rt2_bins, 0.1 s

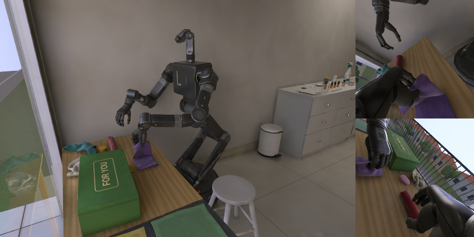R 519 -87 864, 8 5 -100, 88 46 10, 44, tips 15 17 124, 21 77 126, 4 77 125, -13 78 122, -28 80 109. L 512 158 801, 0 0 -100, -2 100 0, 3, tips 17 -42 122, 22 -60 125, 4 -60 124, -13 -56 121, -28 -57 109. Base. Camera 1001 1274 1419, -53 -77 -35, -82 57 -1

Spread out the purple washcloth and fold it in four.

0 128 128 128 128 128 128 137 128 128 128 128 128 128 128 128 128 128 128 128 128 128 128 130 134 128 128 128 128 255 128 128 128 128 128 128 128 128 128 128 128 128 128 128 128 128 128 128
